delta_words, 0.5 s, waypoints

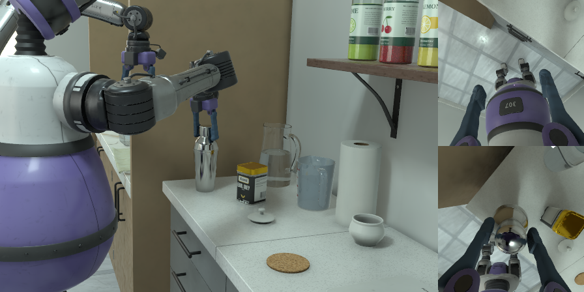R -35 324 1660, 9 99 10, 75 0 -66, 62. L -220 174 1426, 0 100 0, 90 0 -44, 100. Camera 519, 1 21 98, 100 -3 0

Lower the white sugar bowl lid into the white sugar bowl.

R right 6 up 66 near 9 tipaway 0 L right 0
